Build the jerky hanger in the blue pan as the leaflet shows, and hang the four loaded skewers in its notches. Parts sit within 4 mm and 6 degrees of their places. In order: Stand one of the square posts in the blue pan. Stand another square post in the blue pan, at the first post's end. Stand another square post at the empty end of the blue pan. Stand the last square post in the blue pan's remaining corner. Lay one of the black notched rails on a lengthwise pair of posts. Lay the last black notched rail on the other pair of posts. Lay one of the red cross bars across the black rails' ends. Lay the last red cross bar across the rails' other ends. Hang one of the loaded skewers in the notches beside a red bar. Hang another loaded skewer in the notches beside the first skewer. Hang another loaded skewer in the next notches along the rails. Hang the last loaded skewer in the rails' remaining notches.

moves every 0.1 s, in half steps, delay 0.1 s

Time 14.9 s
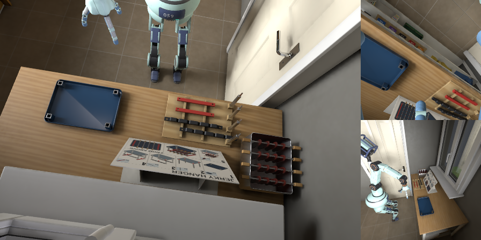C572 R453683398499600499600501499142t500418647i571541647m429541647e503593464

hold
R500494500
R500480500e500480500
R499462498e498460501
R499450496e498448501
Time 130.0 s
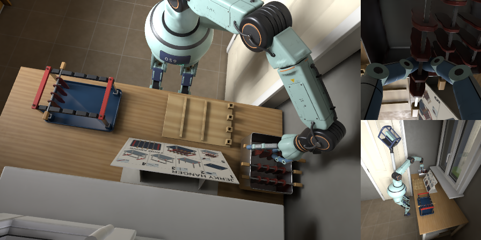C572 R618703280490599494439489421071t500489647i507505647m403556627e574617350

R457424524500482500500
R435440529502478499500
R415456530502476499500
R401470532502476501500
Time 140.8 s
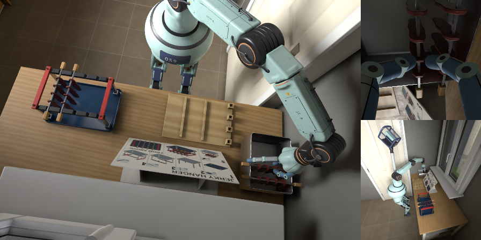C572 R619708268489599488439484423079t500484647i513508647m403556627e576632345

hold
hold
R500510500
R500520500
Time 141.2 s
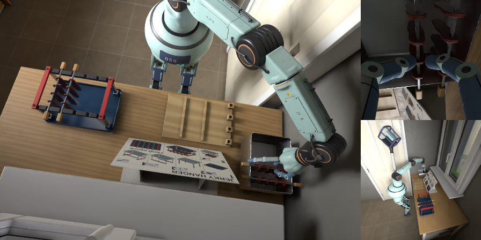C572 R619708268489599488439484423079t500484647i513508647m403556627e576633345

R500528500
R498530501
R500528500
R500522500
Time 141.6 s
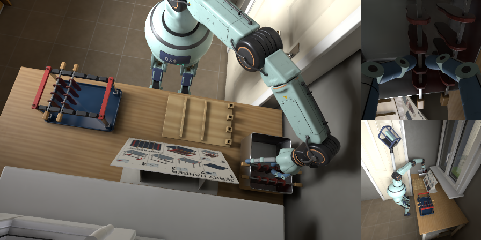C572 R619714268489599488439484423079t500484647i513508647m403556627e577635345

R500514500
R500508500
hold
hold
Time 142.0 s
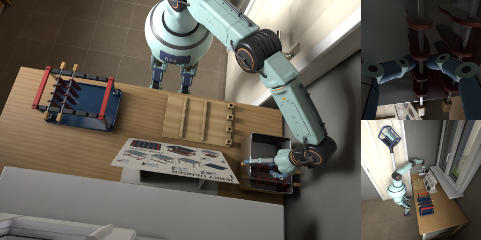C572 R619717268489599488439484423079t500484647i513508647m403556627e577637344

hold
Rt500506500i496498500
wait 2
Ri496497499
hold
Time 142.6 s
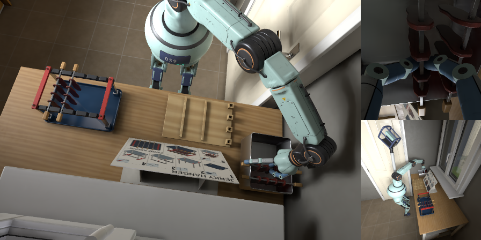C572 R619717268490599488439484423073t500490647i510506647m403556627e577637344

Rt500501499i496497499
Rt500502498i496497499
Rt500503498i496496499
Ri496496498
Rt500504498i495495497
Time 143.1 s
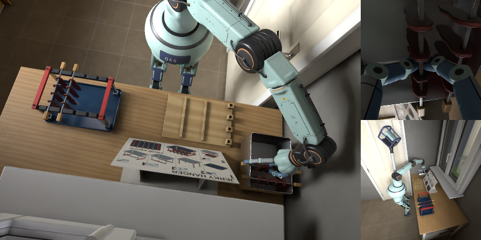C572 R619717268489599488439484423072t500490646i508505648m403556627e577637344

Rt500504499i495495496
hold
R498498501
R494486500
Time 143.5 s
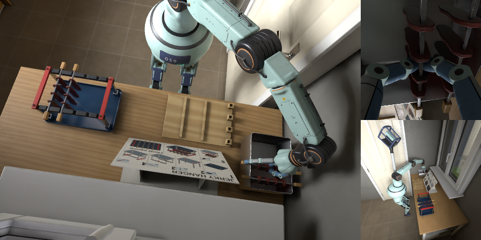C572 R619717268489599488439484423071t500490647i507505647m403556627e577637344

R490472501
R486462502
R486460504501500502500
R495450503501496502500
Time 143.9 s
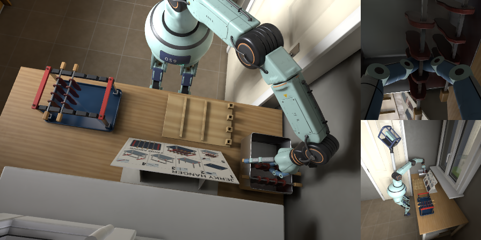C572 R617711268489599487439484423071t500490647i507505647m403556627e575632345

R502438508500490500500
R496422517502484499500
R484410525502478499500
R463414532504476499500
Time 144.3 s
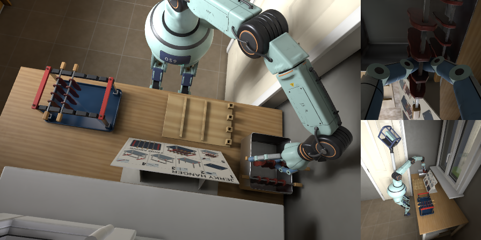C572 R616697270490599487446484417071t500490647i507505647m403556627e573622348

R441426536504474499500
R421446539504474501500
R407464541504476501500
R403478540504478501500
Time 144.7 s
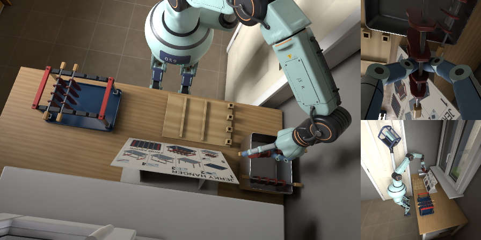C572 R602683279493599487463486408071t500490647i507505647m403556627e563600356

R399484539502478501500
R398490537502480501500
R396494537504480501500
R397498535504480501500
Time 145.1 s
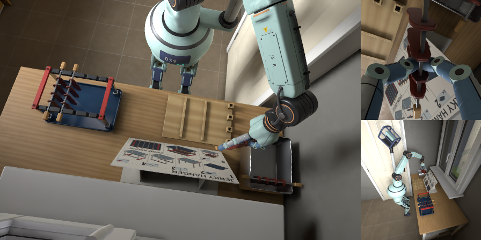C572 R580680287495599488479487403071t500490647i507505647m403556627e549585365

R397498535502480501500
R397498535502480501500
R397498535502482501500
R397498533502480501500
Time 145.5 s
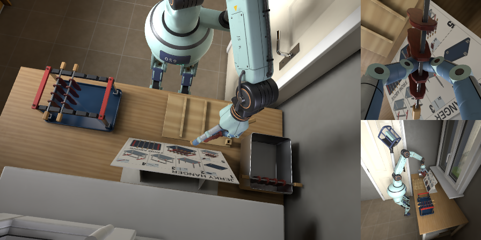C572 R558680295496599488494488401071t500490647i507505647m403556627e538577373

R397498533502480501500
R397496535502480501500
R397494535502478501500
R397494533502478501500
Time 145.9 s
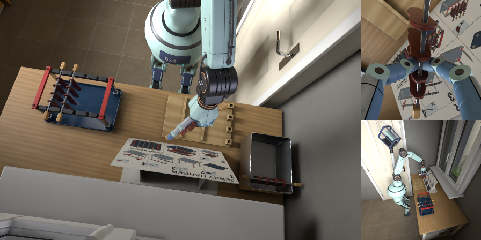C572 R535679303498599489509489401071t500490647i507505647m403556627e529572381

R397494533503478503500
R399492533503476503500
R399492533502476501500
R397492533503476503500
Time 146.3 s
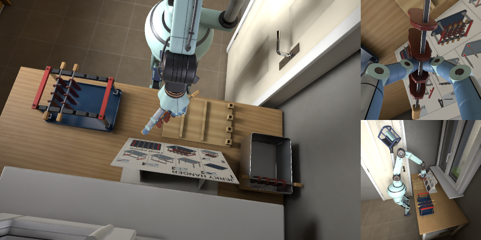C572 R513678310499600490527491404071t500490647i507505647m403556627e523569388

R397492533503476503500
R399494534503476503500
R397496535503476503500
R397498535501478504500
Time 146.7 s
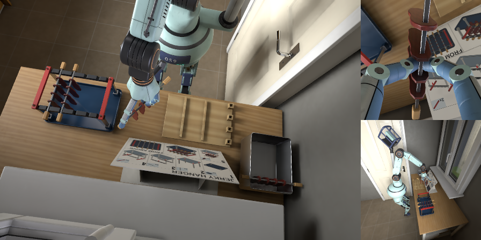C572 R490677318499600492544493410071t500490647i507505647m403556627e518568391

R399500534501478502500
R397504535501478502500
R397508535501478504500
R397516535503478503500
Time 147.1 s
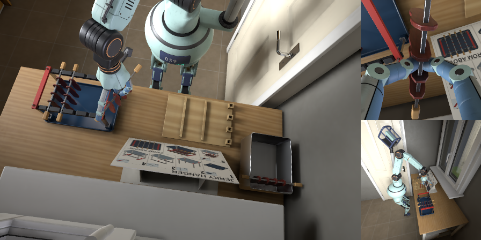C572 R468677326499600491558493419071t500490647i507505647m403556627e512569391

R401526534503478503500
R406538529501478504500
R410550526501478504500
R415564522501478504500
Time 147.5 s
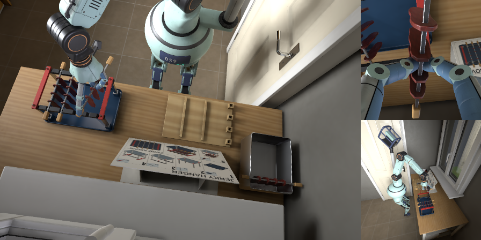C572 R447684333499600493571495429071t500490647i507505647m403556627e502573388

R424570516501478504500
R437572510501480504500
R452568504499484504500
R467552500499490502500
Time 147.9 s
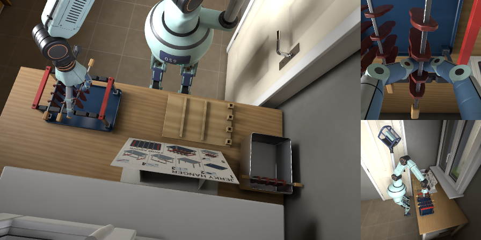C572 R431699336499600493581497441071t500490647i507505647m403556627e487581382

R480534501501492502500
R490516501
R498506499
R502500499
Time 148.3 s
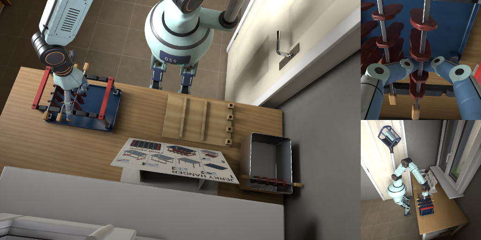C572 R427705337498600493584498445071t500490647i507505647m403556627e481586379

hold
hold
R502504499500498500500
R502510499500494500500
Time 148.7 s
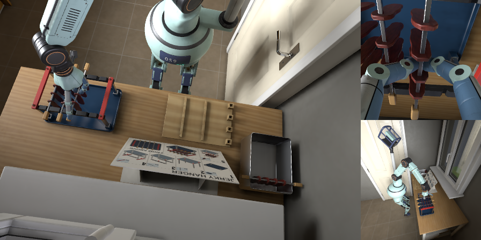C572 R428706337498600493584498445071t500490647i507505647m403556627e482586379

R502516499
R500518500
R500516500
R500514500
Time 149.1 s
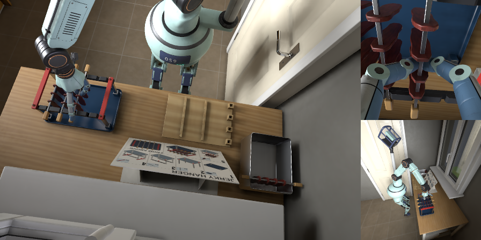C572 R428709336498600493585498447071t500490647i507505647m403556627e480587378

R500510500
R500506500
hold
hold
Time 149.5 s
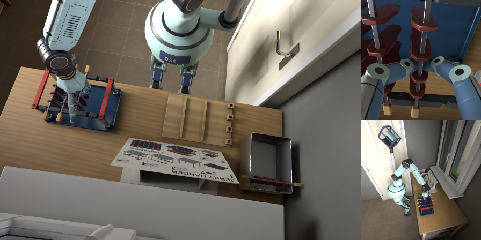C572 R428711336498600493585498447071t500490647i507505647m403556627e479588377

R500500500
hold
Rt500495499i504502500
hold
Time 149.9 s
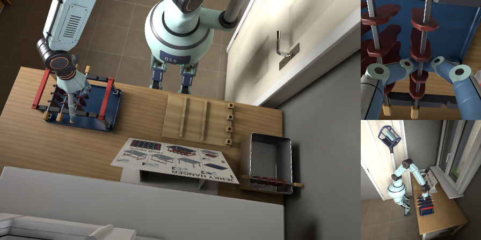C572 R428711336498600493585498447071t500490647i507505647m403556627e479588377

hold
Rt500495500i504502500
Rt500498500
Rt500500501
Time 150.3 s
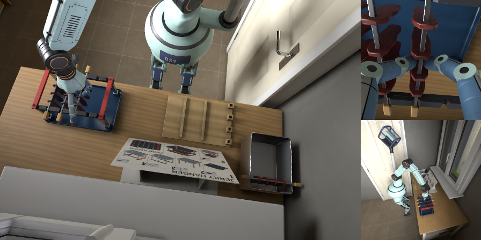C572 R428711336498600493585498447078t500484646i511507647m403556627e479588377

hold
hold
hold
hold
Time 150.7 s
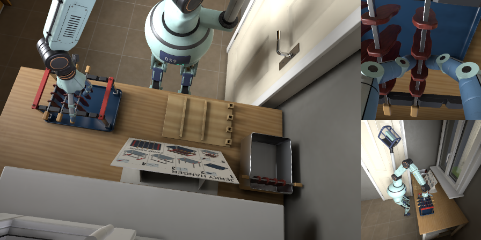C572 R428711336498600493585498447079t500484647i513508647m403556627e479588377

hold
hold
hold
R500480500
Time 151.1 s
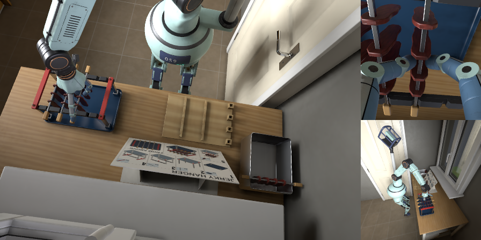C572 R428711336498600493585498447079t500484647i513508647m403556627e479588377

R506458498
R536452487499508498500
R570460474501518496500
R592468466501524496500
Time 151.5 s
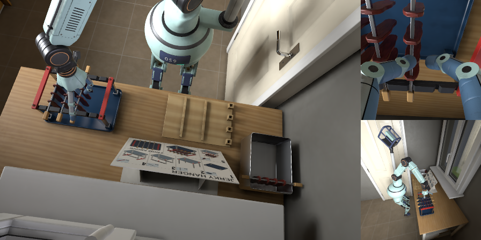C572 R433703335498600493583497444079t500484647i513508647m403556627e484584379

R600472462499526496500
R602476463498526494500
R604480463498526492500
R603482461498526494500
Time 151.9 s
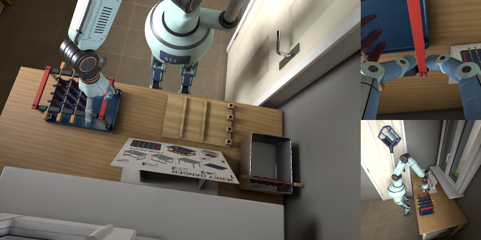C572 R455697326500600492570494429079t500484647i513508647m403556627e496578379

R603482461498526494500
R604484463498526494500
R604486463496526493500
R605488460496526493500
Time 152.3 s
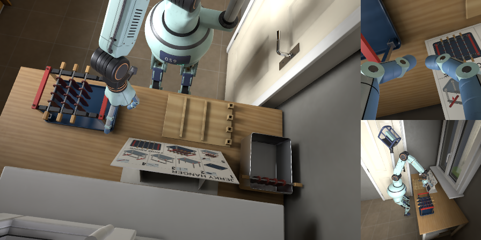C572 R477694318502600491554491417079t500484647i513508647m403556627e507575380

R603492461497528495500
R603496461497528495500
R606500462497526495500
R604506463497526495500
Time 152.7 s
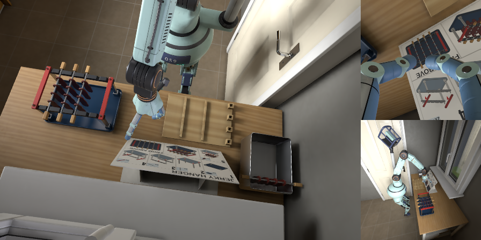C572 R500692309503599488536487408079t500484647i513508647m403556627e515573380

R603512461495526495500
R601516461495526495500
R603516461495526495500
R604514463495526497500
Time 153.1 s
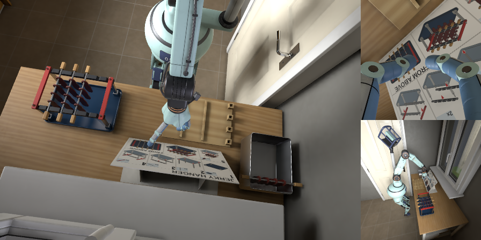C572 R523695300503599484517484403079t500484647i513508647m403556627e522575376

R603510461495526497500
R603510461495526495500
R605508460495526495500
R604506463495526497500
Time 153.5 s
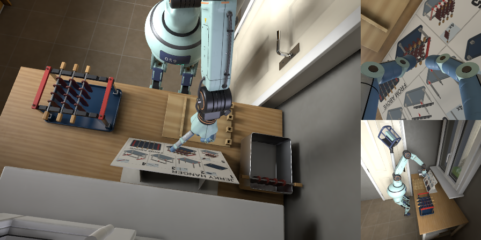C572 R546697291501598480497480402079t500484647i513508647m403556627e531579369

R606506464493528498500
R606506464493528498500
R606508462493526498500
R604510463493526498500
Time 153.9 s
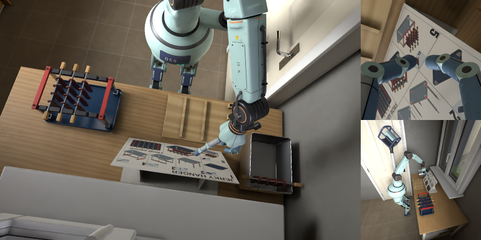C572 R569698283498597476477476406079t500484647i513508647m403556627e542585363

R603512461494526500500
R602514457494526500500
R601516453494526500500
R598520450494526500500
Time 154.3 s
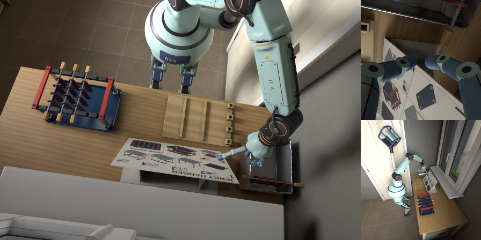C572 R591701274493596473459473413079t500484647i513508647m403556627e556596356

R593522445494524500500
R585524439494522500500
R579524438494520500500
R559520449496514499500
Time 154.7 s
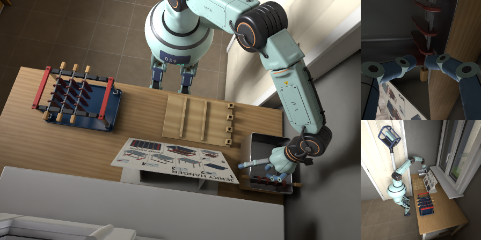C572 R610706262488595472444470423079t500484647i513508647m403556627e570617348

R538514463496510499500
R516506481
hold
R501496498
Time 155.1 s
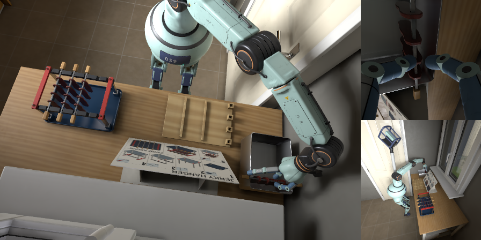C572 R617708255486595471439469427079t500484647i513508647m403556627e577638344

hold
hold
R500510500
R500520500499500498500
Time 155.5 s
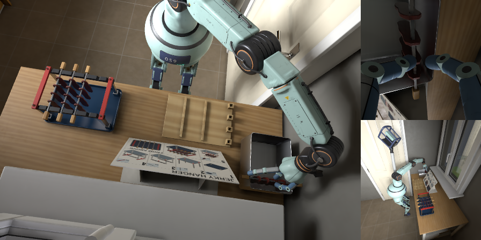C572 R618708255486595471439468427079t500484647i513508647m403556627e577638344

R500530500
R500532500
R500528500
R500522500
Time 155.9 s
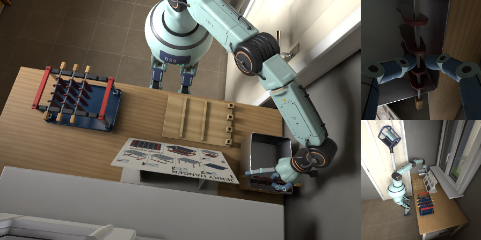C572 R618714255487595471439469427079t500484647i513508647m403556627e577640344

R498514501
R500508500
hold
hold
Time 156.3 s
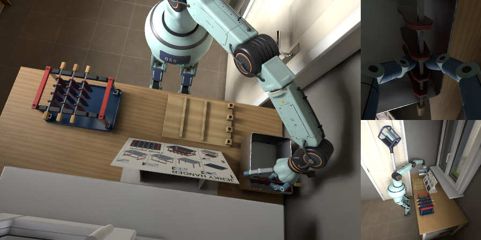C572 R618717255487595471439469427079t500484647i513508647m403556627e577641344

hold
Rt500506499i496498500
hold
Rt500505500
Ri496498500
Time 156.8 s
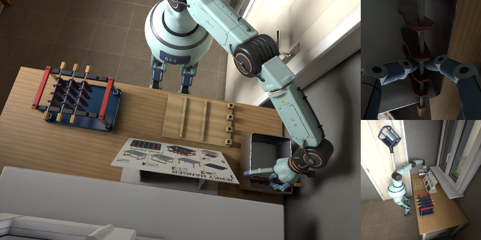C572 R618717255487595471439469427074t500489646i510506647m403556627e577641344

Ri497497500
Rt500501500i497497500
Rt500502499i497496499
Ri496495499
Rt500503498i495495497
Ri494494496
Ri496495497
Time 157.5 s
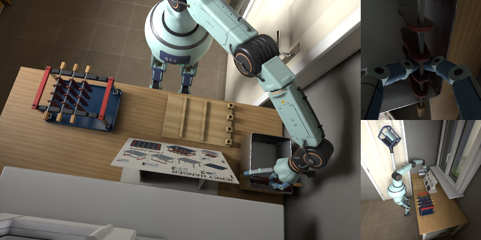C572 R618717255487595470439469427071t500490647i508505648m403556627e577641344

hold
R498496501
R494486500
R490472501
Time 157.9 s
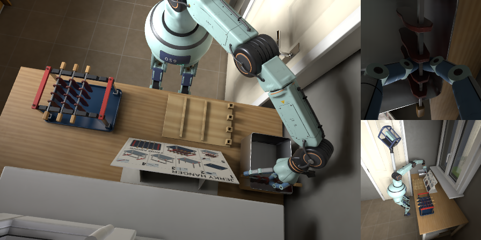C572 R618717255487595471439469427071t500489647i507504647m403556627e577641344

R486466502
R486458502
R493448504502498499500
R498434509502496499500
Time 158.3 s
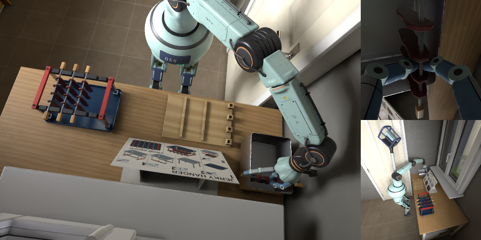C572 R615710255487595470439469427071t500489647i507504647m403556627e575634344

R494422518502490501500
R483414529504482501500
R463422541506476498500
R440436547506474498500
